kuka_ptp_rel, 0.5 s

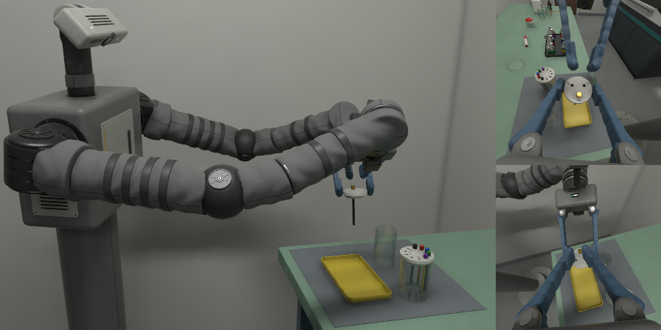R joints 81 6 -48 46 -114 106 -98, 663 74 1125, -12 77 -63, 98 19 5, 16. L joints 62 31 -39 73 -106 94 -86, 663 98 1073, 11 -85 -52, -99 -9 -6, 58. Camera 578 -1067 1489, -15 94 -30, 99 15 0

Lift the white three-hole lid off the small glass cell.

R: PTP_REL {A1 -1.19, A2 -0.83, A3 -0.01, A4 0.36, A5 -0.23, A6 -1.51, A7 0.74}
L: PTP_REL {A1 -0.35, A2 -0.38, A3 0.90, A4 -0.05, A5 -0.99, A6 0.71, A7 -0.23}
L: GRIP(48.0)
